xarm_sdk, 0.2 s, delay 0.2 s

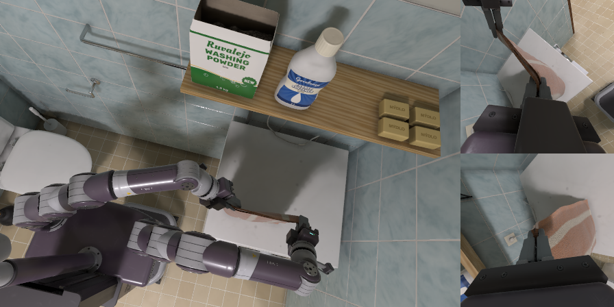R 216 -666 1188, 71 -14 -69, -68 16 -72, 8. L 218 -444 1193, -8 -69 -72, -49 65 -58, 9. Camera 80 -358 2062, 32 -4 -95, 22 -97 11
right.set_servo_cartesian([216.3, -666.0, 1188.3, -133.9, 1.0, -102.1])
right.set_gripper_position(70)
left.set_servo_cartesian([217.7, -443.7, 1193.5, -141.2, -23.2, -160.5])
left.set_gripper_position(80)

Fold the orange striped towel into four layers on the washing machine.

right.set_servo_cartesian([232.6, -666.4, 1176.7, -133.8, 0.5, -103.1])
right.set_gripper_position(75)
left.set_servo_cartesian([231.7, -443.0, 1176.8, -141.6, -24.1, -159.8])
left.set_gripper_position(71)
